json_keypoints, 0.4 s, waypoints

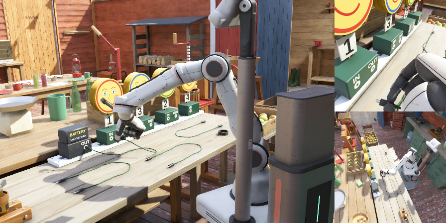R 623 312 67, 40 23 -89, 49 -87 0, 0, tips 25 51 154, 27 78 156, 9 64 89, -14 61 80, -31 59 72. Base. Camera -825 866 609, 84 -47 -26, -50 -87 -3
{"arm": {"points": [575.0, 284.8, 173.2, 618.2, 320.6, 66.6, 628.0, 303.1, 66.6], "thumb": [24.9, 51.3, 154.1], "index": [26.8, 77.8, 156.3], "middle": [9.5, 63.9, 88.8], "ring": [-14.3, 61.1, 79.5], "little": [-31.1, 59.4, 71.9]}, "base": [0.0, 0.0, 0.000]}

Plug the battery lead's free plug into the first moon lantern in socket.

{"arm": {"points": [608.0, 291.5, 155.1, 657.4, 318.4, 48.6, 663.7, 299.4, 48.6], "thumb": [25.5, 60.1, 150.1], "index": [28.1, 69.2, 152.1], "middle": [9.5, 64.0, 88.7], "ring": [-14.5, 61.5, 79.2], "little": [-30.3, 58.7, 72.9]}, "base": [0.0, 0.3, 0.000]}
